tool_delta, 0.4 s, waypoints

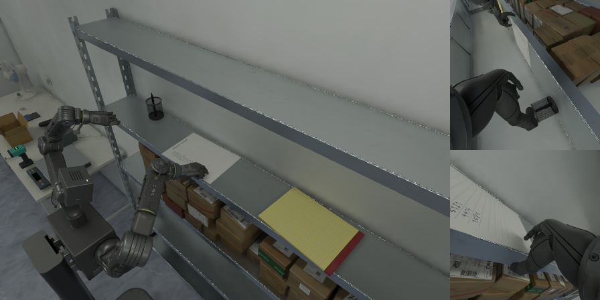R -108 854 842, 41 90 17, 82 -44 35, 36, tips 13 6 104, 13 73 106, 5 37 62, -9 33 56, -18 33 50. L -519 755 1120, 38 44 82, -91 0 42, 26, tips 13 -13 91, 13 -66 91, 5 -37 62, -9 -34 56, -18 -33 50. Camera 2298, 0 64 77, 100 1 0

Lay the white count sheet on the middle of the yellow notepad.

R500495510500500500501t500499501i499500500m500500500r500500499l500499500 L500500500500500500501t500501500i500500500m500500500r500500499l500500499
